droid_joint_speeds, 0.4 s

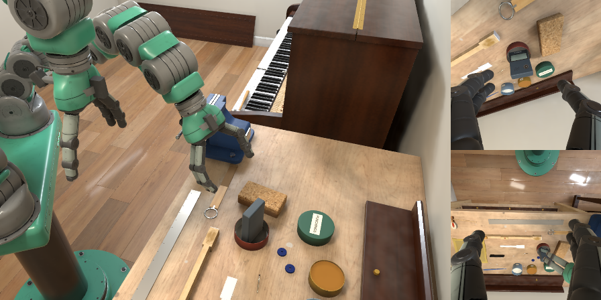R joints 30 -2 1 22 -3 32 -89, 352 -401 297, 0 0 -100, 51 86 0, 126, tips 0 -75 146, 12 74 147, -12 74 147. L joints 1 21 -30 -4 12 29 -90, 596 -401 175, 38 -36 -85, 87 46 20, 99, tips 0 59 146, 12 -57 147, -12 -58 147. Camera 437 -926 682, 21 74 -64, 96 -28 0

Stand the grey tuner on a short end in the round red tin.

[0.00, 0.00, 0.00, 0.00, 0.00, 0.00, 0.00, 0.00, 0.000, 0.000, 0.000, 0.000, 0.000, 0.000, 0.000, 0.000, 0.000, 0.02, 0.00, -0.01, 0.00, 0.00, 0.00, 0.00, 0.21, 0.000, 0.000, 0.000, 0.000, 0.000, 0.000, 0.000, 0.000, 0.000]
